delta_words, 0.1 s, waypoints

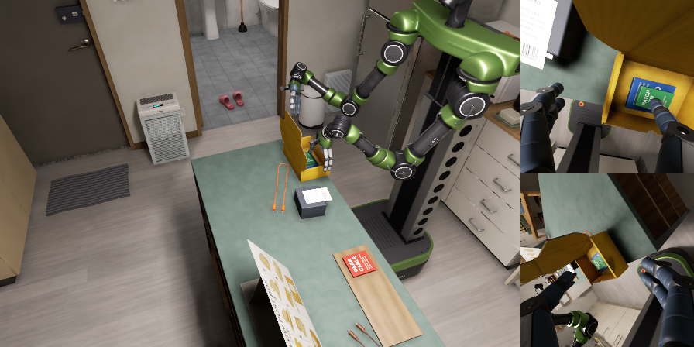R 160 1053 1587, -6 72 -70, 27 68 68, 96, tips 0 -57 146, 12 56 147, -12 56 147. L 250 1090 1230, -14 99 -6, -45 0 90, 121, tips 0 70 146, 12 -69 147, -12 -68 147. Base. Camera 2064, -1 69 72, 100 2 0

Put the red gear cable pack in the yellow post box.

R right 0 tipaway 0 open 1t500500500i500500500m500500500 L right 39 down 2 near 150 ccw 16 open 1t500499500i500501500m500499500 B500500500
